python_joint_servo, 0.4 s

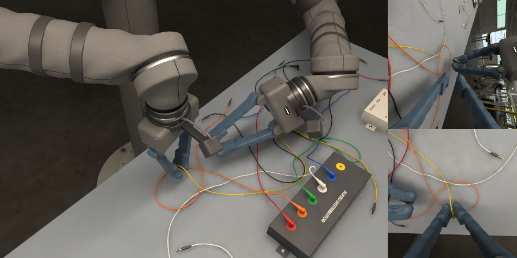R joints 88 22 -99 87 120 -93 59, 547 -50 45, -4 7 -100, 54 -84 -8, 4. L joints 37 34 -40 91 126 -77 26, 537 35 65, 0 -91 -42, -37 -39 85, 14. Camera 923 -159 594, -62 23 -75, 36 93 0
right.servo_j([1.543, 0.387, -1.732, 1.519, 2.102, -1.616, 1.038])
right.gripper.move(0.004)
left.servo_j([0.648, 0.586, -0.704, 1.587, 2.193, -1.343, 0.457])
left.gripper.move(0.014)

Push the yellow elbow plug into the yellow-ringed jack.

right.servo_j([1.527, 0.365, -1.693, 1.397, 2.238, -1.613, 1.050])
right.gripper.move(0.000)
left.servo_j([0.637, 0.581, -0.690, 1.588, 2.186, -1.347, 0.401])
